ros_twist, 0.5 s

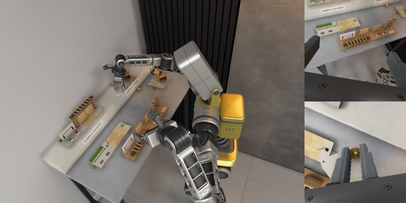R 650 -193 249, 35 13 -93, 34 -94 -1, 16. L 250 310 509, 59 -56 -58, -72 -70 -6, 110. Base. Camera 51 788 1153, 25 -67 -70, -97 -23 -12

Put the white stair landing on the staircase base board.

right_twist: {linear: {x: 0.001, y: 0.005, z: 0.001}, angular: {x: 0.00, y: 0.00, z: 0.00}}
right_gripper: {position: 0.000}
left_twist: {linear: {x: -0.001, y: 0.002, z: 0.000}, angular: {x: 0.00, y: 0.00, z: 0.00}}
left_gripper: {position: 0.110}
cmd_vel: {linear: {x: 0.003, y: 0.000}, angular: {z: -0.088}}
